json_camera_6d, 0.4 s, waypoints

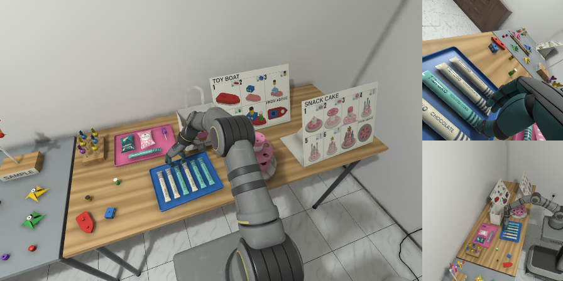R -142 97 861, 3 68 73, -93 29 -24, 23, tips 13 21 104, 17 57 105, 4 57 106. Base. Camera 775, 0 -66 -75
{"arm": {"position": [-0.142, 0.097, 0.861], "rotation": [0.372, 0.671, -0.642, -0.928, 0.288, -0.237], "gripper": 0.023, "thumb": [0.013, 0.021, 0.104], "index": [0.017, 0.057, 0.105], "middle": [0.004, 0.057, 0.106]}, "base": [0.000, 0.000, 0.000]}

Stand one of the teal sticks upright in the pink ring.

{"arm": {"position": [-0.148, 0.130, 0.897], "rotation": [0.391, 0.684, -0.615, -0.920, 0.289, -0.263], "gripper": 0.024, "thumb": [0.013, 0.021, 0.104], "index": [0.017, 0.056, 0.105], "middle": [0.004, 0.057, 0.105]}, "base": [0.000, 0.000, 0.000]}
